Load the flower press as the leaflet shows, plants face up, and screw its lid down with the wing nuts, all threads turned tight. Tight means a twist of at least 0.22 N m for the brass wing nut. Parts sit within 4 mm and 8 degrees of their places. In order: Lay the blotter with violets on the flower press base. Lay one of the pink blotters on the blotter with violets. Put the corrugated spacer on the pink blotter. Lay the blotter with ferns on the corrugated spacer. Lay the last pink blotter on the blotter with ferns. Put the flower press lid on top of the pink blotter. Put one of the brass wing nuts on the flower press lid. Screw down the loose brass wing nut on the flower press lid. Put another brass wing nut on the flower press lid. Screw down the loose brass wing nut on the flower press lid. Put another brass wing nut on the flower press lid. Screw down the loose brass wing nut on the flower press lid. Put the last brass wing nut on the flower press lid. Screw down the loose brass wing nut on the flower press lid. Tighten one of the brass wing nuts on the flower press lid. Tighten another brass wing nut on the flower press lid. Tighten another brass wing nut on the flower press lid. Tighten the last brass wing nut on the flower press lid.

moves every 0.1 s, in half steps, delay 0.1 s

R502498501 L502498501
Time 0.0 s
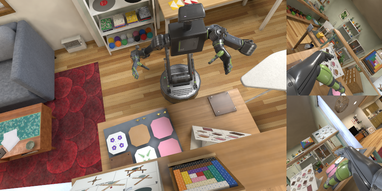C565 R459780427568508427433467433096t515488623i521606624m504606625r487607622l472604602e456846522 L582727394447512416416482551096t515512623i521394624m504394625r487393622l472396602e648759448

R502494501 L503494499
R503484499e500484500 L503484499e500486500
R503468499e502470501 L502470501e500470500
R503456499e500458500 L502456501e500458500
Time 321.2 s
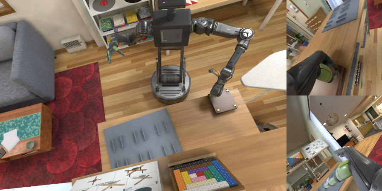C565 R415750444555508417423467446096t515488623i521606624m504606625r487607622l472604602e427815539 L593825391500600501558499581001t516464623i516440625m506456566r490460559l479460554e647755471

L500498500500564500500t499502500i500501499m500500501l500500501
L500500500500576500500t498501500i500501500m500500503r500500502l500500502
L500500500500590500500t498499500i501504499m500500503r500500502
L500498500498602499500t498494499i501509498
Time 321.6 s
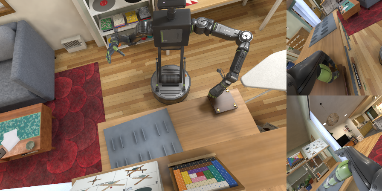C565 R415750444555508417423467446096t515488623i521606624m504606625r487607622l472604602e427815539 L593825391500600501590500543004t516466624i516439625m506456566r490458559l478459554e644757465

L500500500498612499500t499491497i502512496m500500499r500499499l501500499
L500500500501618498500t499493498i502509497m500500497r500499497l500499498
L500500500501620498500t499496499i501507498
L502496501499584497500t499498499i500504499m500500499r500500499l500500499
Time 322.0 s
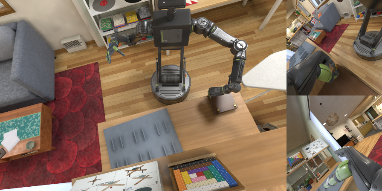C565 R415750444555508417422467446096t515488623i521606624m504606625r487607622l472604602e427815539 L592825391499600500594501466002t516465623i516440625m507456566r490458559l478459554e632762449

L502488501499492497500t500499500i500501500m500500502r500500502l500501501e507492504
L503480502499416497500t500501500i500498500e563484559
L505472503500384500500t500502500i500497500e583480589
L504474505499380502500t500504500m500500502r500500502l501500502e576480592
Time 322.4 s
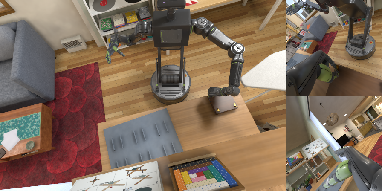C565 R415750444555508417423468446096t515488623i521606624m504606625r487607622l472604602e427815539 L592823391500600500591500459002t516465624i516440625m507456567r490458559l478459553e631761448

L501482503499388502500t499504500i499497500m500501503e562480589
L497492501499396502500i499499501m500502504r500500502l500500502e544482572
L496496500499410502500m500501504r500500502l500500502
L496498502499424502500
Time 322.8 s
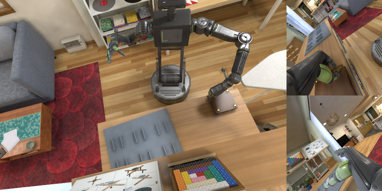C565 R415750445555508417423467446096t515488623i521606624m504606625r487607622l472604602e427815539 L593820391501600501592499540008t515469624i515436625m507457570r490458561l478460555e644757465

L498498503499430502500t500501501r500500502l500500502
L499496502499432502500m500499502
L497498501499432502500
L497498501500430500500r500501501
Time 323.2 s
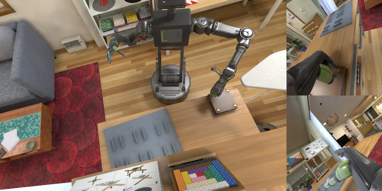C565 R415750444555508417423467446096t515488623i521606624m504606625r487607622l472604602e427815540 L593820391500600501558500581009t515471624i515437626m507457573r490458564l478460558e648755472

L499498502500430500500l501501501
L500498500500422500500r500501501
L501498498500412500500r500501501
L499498497500404500500l500501501
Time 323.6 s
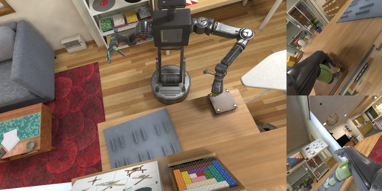C565 R415750444555508417423467446096t515488623i521606624m504606625r487607622l472604602e427815540 L593820392500600501508499600009t515471625i515437626m507457574r490459565l479460559e647756471

L499500497500392500500i500499500r500501501e458514425
L499500497500382500500
L499500497500378500500e430514409
L499500502503398499500
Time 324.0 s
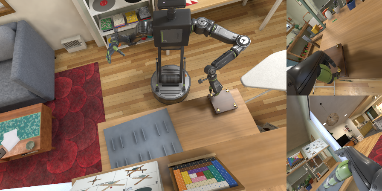C565 R415750444555508417423467446096t515488623i521606624m504606625r487607622l472604602e427815539 L593819391499600499435500576009t515471625i515436626m507457574r490460566l478461560e638759456

L499500502503444499500
L501500503503482499500
hold
L501498503500500500500
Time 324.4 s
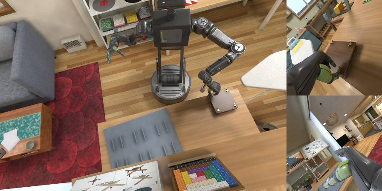C565 R415750444555508417423467446096t515488623i521606624m504606625r487607622l472604602e427815539 L592820391500600500408500538010t515471625i515436626m507457574r490460566l478461560e630761447

hold
L499506502
L501524503
L501532503500518500500t500497499i500504499
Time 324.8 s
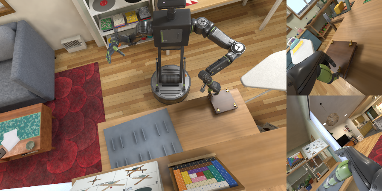C565 R415750444555508417423467446096t515488623i521606624m504606625r487607622l472604602e427815540 L592820391500600500408500538010t515471625i515436626m507457574r490460566l478461560e630762447

L502518501500564500500t500492498i501508498m499500499r500500499l501499499
L501504503500604500500t500498499i500503499m499500500r500499500l501499500e561478567
L500498504500618500500t501495499i501505499m500500499r500500499l500500499
L500496504500616500500t500491497i502510497m500500497r500500497l500500497
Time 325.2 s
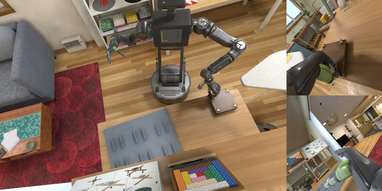C565 R415750444555508417423467446096t515488623i521606624m504606625r487607622l472604602e427815539 L592825391500600501431499573004t516467624i516440625m506457574r490460566l479461559e637761454

L501496503497604501500t500487496i503515495
L499498502499596502500t499491497i502513495m500500497r500500497l501499497e531478555
L499498502499586502500t498493498i501510496m500500497r500500497l501499498
L499496502499572502500t499495499i501509497m500500497l501499498
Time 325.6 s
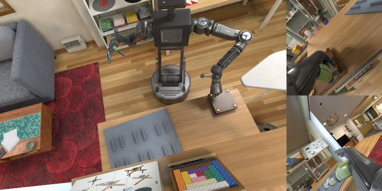C565 R415750444555508417423467446096t515488623i521606624m504606625r487607622l472604602e427815539 L593825391500600501503499600001t516464623i516440625m506456571r490460563l479461556e646757469

L501496503499564502500t499496499i501508498m500500497r500500497l500500498
L500498500497564501500i501507498m500500497l500500498
L500498500498564499500t499498499i501506498m500500497r500499497l500500498
L502498501498562499500t499501500i501503499m500500497l500499498
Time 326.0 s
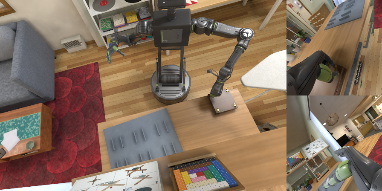C565 R415750444555508417423467446096t515488623i521606624m504606625r487607622l472604602e427815539 L592825391500600500556500583002t516465623i516440625m506456567r490460559l479460553e647756471

L503498499500564500500m500500499r499498500l500499500
L501498498500566500500m500500501l500500501
L500498500500578500500t498499500i500505499m500500502r500500502
L502498501498590499500t498497499i501506498r500500501
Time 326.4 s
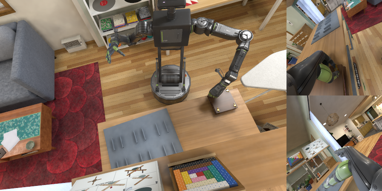C565 R415750444555508417423467446096t515488623i521606624m504606625r487607622l472604602e427815539 L592825391500600500585500553003t516466623i516439625m506456565r490458558l479459553e645757467

L500500500498600499500i501508498m500499500r500500499
L500500500501610498500t498499500i501506499
L500498500501620498500i501506498
L502500501499622497500e416502413
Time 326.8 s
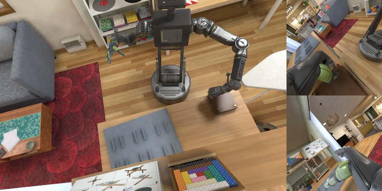C565 R415750444555508417423467446096t515488623i521606624m504606625r487607622l472604602e427815540 L592825391500600500599500483003t516465623i516440625m506456566r490458558l478460553e636762453

L502494501499568497500t499499499i500503499
L503486499501472498500t500499500i500499501
L503478502500406500500t500501500i500497501
L504472505500382500500t500502500e581482588
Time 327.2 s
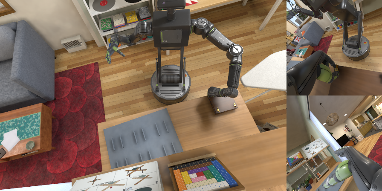C565 R414750444555508417422468446096t515488623i521606624m504606625r487607622l472604602e426816539 L592824391500600500584500445003t516466623i516440625m506455566r490458558l478460553e628762445

L502476504500382500500t500503500i500497500m500501503r500500502l500500502e571478589
L499486502499390502500t499503501i499498500m500502504l501502503e558478584
L496494502499400502500m500500503r500503504l501502503
L496496502499412502500m500500502r500502504l501501503
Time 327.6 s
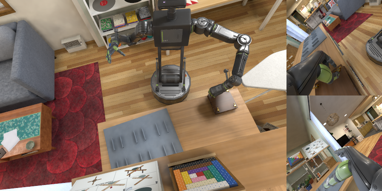C565 R415750445555508417423467446096t515488623i521606624m504606625r487607622l472604602e427815539 L593820391500600501597499526007t516468624i516436626m507456568r490458560l478460555e643758463

L497496501497426501500t500501500m500500502l500500502
L499498502499432502500m500500502r500500502l500500502
L499498502499432502500m500500502r500500502
L497498501500430500500m500500502l500500501
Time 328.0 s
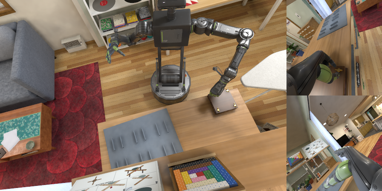C565 R415750444555508417423467446096t515488623i521606624m504606625r487607622l472604602e427816539 L593820391500600501561500579009t515470624i515436626m507457571r490461564l479461558e648755473

L497498501500430500500m500500502l500499501
L497500501500430500500m500500502r500499501
L500498500499420502500
L501498498499410502500
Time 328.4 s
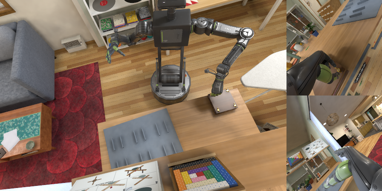C565 R415750444555508417423467446096t515488623i521606624m504606625r487607622l472604602e427816539 L592820392500600501520499598009t515470624i515436626m507457573r490460565l478461559e647756472

L499498497500402500500
L499500497502390501500e454510420
L498500499502382501500
L501500498501378498500
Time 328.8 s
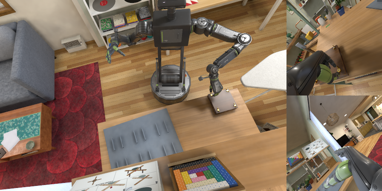C565 R415750445555508417422467446096t515488623i521606624m504606625r487607622l472604602e427815539 L592820391499600500441499581009t515470624i515436626m507457574r490460566l478461559e638759456

L499502502501406498500e441516434
L499500502503454499500
L501498503503486499500
hold
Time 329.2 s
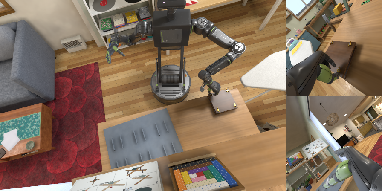C565 R415750444555508417422468446096t515488623i521606624m504606625r487607622l472604602e427815539 L592820391500600500408500539009t515470624i515436626m507457574r490460566l478461559e630761447

hold
L501518503
L501534503500508500500t500499500i500502500
L501526503500550500500t500494499i501507498r500500499
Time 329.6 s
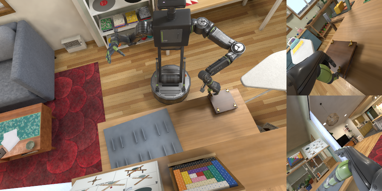C565 R415750444555508417423467446096t515488623i521606624m504606625r487607622l472604602e427815540 L592821392500600500408500538009t515470624i515436626m507457574r490460566l478461559e630762447

L502508501500594500500t500499500i500502500r500500501
L502498504500616500500t500499500r500500501e567474580
L501496505499620502500
L500496504497610501500
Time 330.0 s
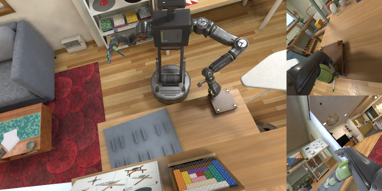C565 R415750444555508417423467446096t515488623i521606624m504606625r487607622l472604602e427815539 L592825391500600501443499582006t516468624i515438626m507457574r490460566l478461559e639760457

L499498502497596501500t498500500e532480557
L500498500500586500500
L500498500499576502500t498500500i501503499r500500499
L500498500499568502500t498500500
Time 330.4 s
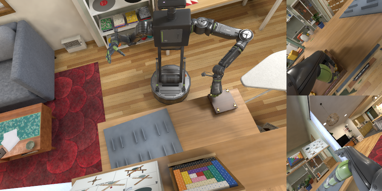C565 R415750444555508417423467446096t515488623i521606624m504606625r487607622l472604602e427815539 L593825392500600501520499598007t515468624i515436626m507457574r490460567l478461559e647756471

L500498500498564499500i501504499
L500498500498562499500
L500498500500564500500i500504499
L500498500500564500500
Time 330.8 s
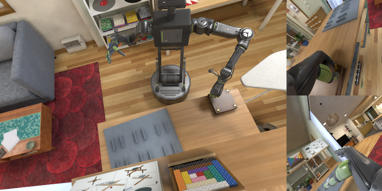C565 R415750444555508417423467446096t515488623i521606624m504606625r487607622l472604602e427815539 L593825392500600500558500582007t515469624i515437626m507457574r490460566l478461559e647755471

L500498500498564499500
L499498502498574499500
L499498502500586500500
L500498500500598500500t500499500i501504499
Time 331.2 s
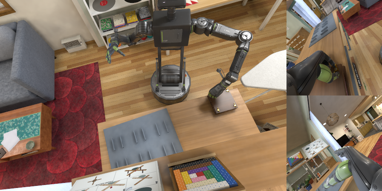C565 R415750444555508417423467446096t515488623i521606624m504606625r487607622l472604602e427815539 L593825391500600500590500544007t515469625i515438626m507457574r490460566l478461559e645758466

L500500500501610498500
L499500502501616498500
L499498502501620498500e417504415
L501496503500592500500t500502500i500500499
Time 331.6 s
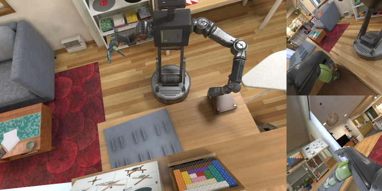C565 R415750444555508417422467446096t515488623i521606624m504606625r487607622l472604602e427815540 L592825391500600500594500467006t515469625i516438625m507457574r490460566l478461559e633762450

L503488502500502500500
L504480505501420498500t499502499i500499499
L506472506500384500500i500498500e583480585
L502472504499380502500i500497501e578474593
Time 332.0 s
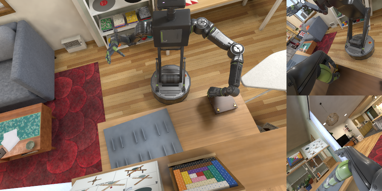C565 R415750444555508417423468446096t515488623i521606624m504606625r487607622l472604602e427815540 L592823391500600500590500457008t515471625i516439624m507457574r490460566l478461559e631762448

L498482503499388502500i499497501e561480586
L496492502499396502500t500499501i499499501e546482573
L496496502498408503500t500496499i500503499
L496496502498422503500t500499500i500501500
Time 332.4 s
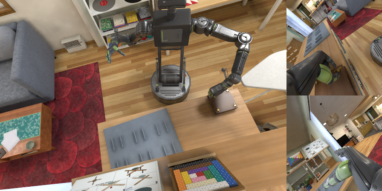C565 R415750445555508417423467446096t515488623i521606624m504606625r487607622l472604602e427815540 L593820391501600501593499538010t515471624i515435625m507457574r490460566l478461559e644757465

L499496502499428502500
L499498502502430501500
L497498501502432501500
L497500501500432500500
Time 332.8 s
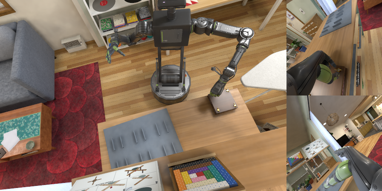C565 R415750444555508417423467446096t515488623i521606624m504606625r487607622l472604602e427815539 L593820392500600501554499584009t515470624i515436625m507457574r490460566l478461559e648755473

L499498502500430500500
L500498500499424502500
L501498498500414500500
L498498499500404500500
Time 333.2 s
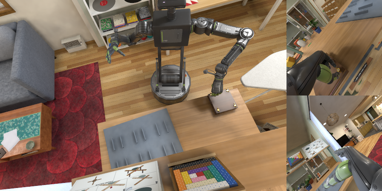C565 R415750444555508417423467446096t515488623i521606624m504606625r487607622l472604602e427815539 L593820392500600501510499600009t515470624i515436625m507457574r490460566l478461559e647756471

L498498499500392500500
L499500497500384500500e442514412
L501500498501380498500
L500500500501392498500
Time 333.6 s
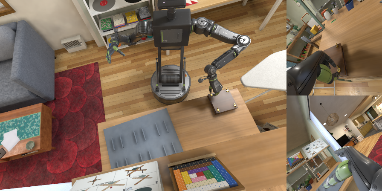C565 R415750444555508417422467446096t515488623i521606624m504606625r487607622l472604602e427815539 L592820392499600500438499578009t515470624i515436625m507457574r490460566l478461559e639759457

L499500502503438499500
L501500503503480499500
hold
L501500503500500500500
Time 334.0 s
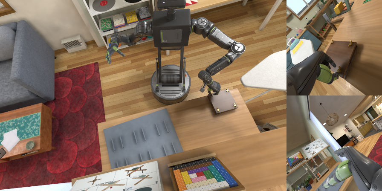C565 R415750444555508417422467446096t515488623i521606624m504606625r487607622l472604602e427815539 L592820392500600500408500538009t515470624i515436625m507457574r490460566l478461559e630762447

hold
L499504502
L499520502e498504499
L499530502500516500500i500501500e506500506
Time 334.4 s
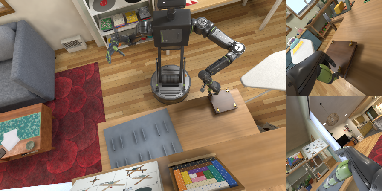C565 R415750444555508417423467446096t515488623i521606624m504606625r487607622l472604602e427815540 L592820392500600500408500538009t515470624i515436625m507457574r490460566l478461559e630762447

L500522500500560500500t501492498i501509497m500500499r500500499l500500499
L502506501500600500500t500499500i500502500m499500500r500500501l501500500
L502498504500618500500t501490497i502510497m500500499r500500499l501500499
L501496503499616502500t501483494i503518493m500500497r500500497l500500497
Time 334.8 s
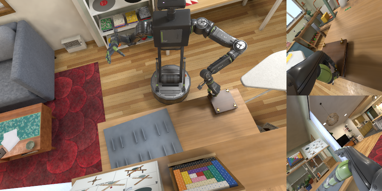C565 R415750444555508417423468446096t515488623i521606624m504606625r487607622l472604602e427815539 L592825391500600501430500571004t516467623i516439625m507457573r490460565l479461559e636761454

L501496503499606502500t501479492i504522490l500500497e545480574
L499496502497596501500t500484494i504520492m500500497r500500497e531474555
L499496502497586501500t500486495i504519493m500500497r500500497l501499498
L499496502499574502500i503517494m500500497l501499498
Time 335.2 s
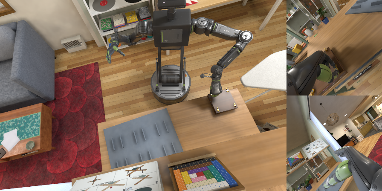C565 R415750444555508417423467446096t515488623i521606624m504606625r487607622l472604602e427816539 L593825392500600501509499600000t516463623i518441624m507457570r490460562l479460556e647756471

L499498502499566502500t501489496i500515494m500500497r500500497l500499498
L500498500498564499500t501494498i498510496m500500497r500500497l500500498
L501498498498562499500t501497500i499506498m500500497l500500498
L503498499498562499500t500499500i500504499m500500497r500499498l500499498
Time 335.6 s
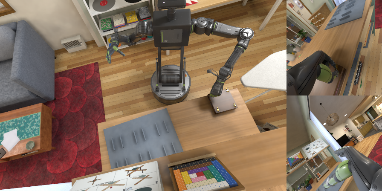C565 R415750444555508417423467446096t515488623i521606624m504606625r487607622l472604602e427815539 L592825392500600501551500586000t516464623i516441625m507456567r490460559l479459554e647755472

L503498499500562500500t499499500i500503499m500499498
L503500499500566500500t498501500i500502499m500499500r499498500
L503500499501578498500t497502500i500501499m500500502r499499501l500501501
L501500498501590498500m500500503r500500502l500501502
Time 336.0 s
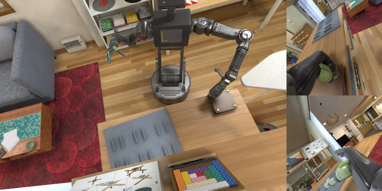C565 R415750445555508417423467446096t515488623i521606624m504606625r487607622l472604602e427815539 L592825392500600500584500554003t518465623i516440625m507456564r490459557l478458552e645757468

L501500498500600500500t497499500i501505499r500500502l501501503
L501500498500610500500t499493498i502509498r500500501l501500501
L500500500499618497500t499487496i502514495m500500499r500499499l500500499
L502500501499622497500t499489496i502514495m500500498r500499498e416504413
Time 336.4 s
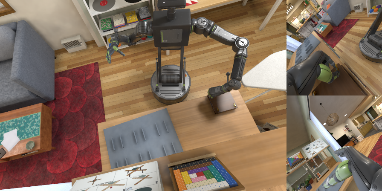C565 R415750445555508417423467446096t515488623i521606624m504606625r487607622l472604602e427815539 L592825391499600500599501485003t517465623i516439625m507456567r490459560l479460554e636761454

L502496501501578498500t499495499i501507498m500500499r500500499
L503488499502484497500t500501500i501500500m500500501r500501501l501500501
L503480502502410497500t500503500i500497500
L506470506500384500500t500504500r500500501e579482583
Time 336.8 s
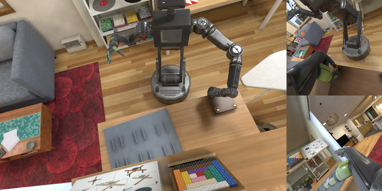C565 R414750444555508417422468446096t515488623i521606624m504606625r487607622l472604602e427815539 L592824391500600500583500444001t518464623i516440625m507456566r490458559l478460553e628762445

L505474507501382503500t499504501m500500502r500500502l500500502e575478594
L500484504501390503500t498504501i499498501m500501503l500500503e558482584
L496494502499398502500i499498501m499501507r500501506l500501505e542484571
L496496502499412502500t498502501i499499501
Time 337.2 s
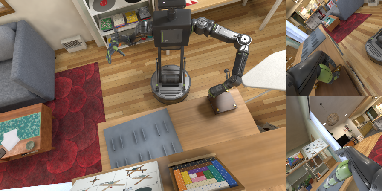C565 R415750445555508417423467446096t515488623i521606624m504606625r487607622l472604602e427815539 L593820391500600500597500524007t517469624i516437625m507456568r490459561l479460555e643758462

L498498503499426502500r500501503
L499498502500430500500r500500501
L499498502502432501500
L497498501501434503500
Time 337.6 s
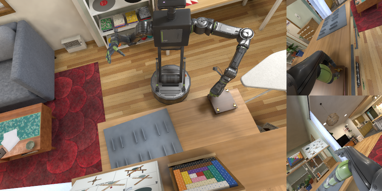C565 R415750444555508417423467446096t515488623i521606624m504606625r487607622l472604602e427815540 L593820392501600500562499579010t515471625i515435626m506457574r490460566l479461559e648755473

L497498501499434502500i500501499
L499498502500432500500
L500498500500422500500
L501498498500412500500
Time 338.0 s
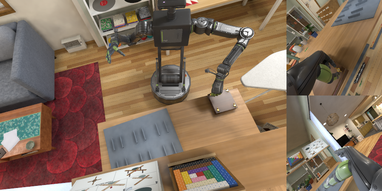C565 R415750444555508417423467446096t515488623i521606624m504606625r487607622l472604602e427815540 L592820392500600500523500597009t515471625i515436625m506457574r490460566l479461559e648756473

L499498497500404500500
L498500499500392500500e455510421
L498500499500382500500
L501498498503378499500
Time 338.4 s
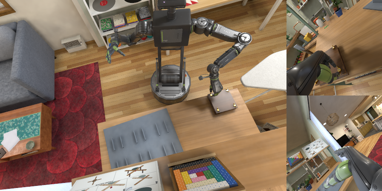C565 R415750444555508417423467446096t515488623i521606624m504606625r487607622l472604602e427815540 L592820392499600500454500589009t515471625i515437625m506457574r490460566l479461559e642758461

L500500500503398499500
L499500502501444498500
L501500503
hold
